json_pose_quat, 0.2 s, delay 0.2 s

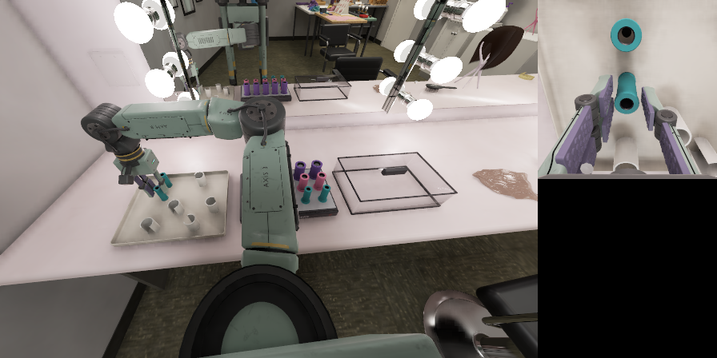R 639 326 62, 0 0 -100, 0 -100 0, 30. Base. Head -6 49. Camera 234 -8 534, 66 -7 -75, -10 -100 0
{"arm": {"position": [0.639, 0.326, 0.062], "rotation": [0.001, 1.000, 0.000, -0.001], "gripper": 0.030}, "base": [0.000, 0.000, 0.000], "head": [-0.099, 0.851]}

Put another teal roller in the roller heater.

{"arm": {"position": [0.640, 0.326, 0.060], "rotation": [0.000, 1.000, -0.001, -0.001], "gripper": 0.018}}
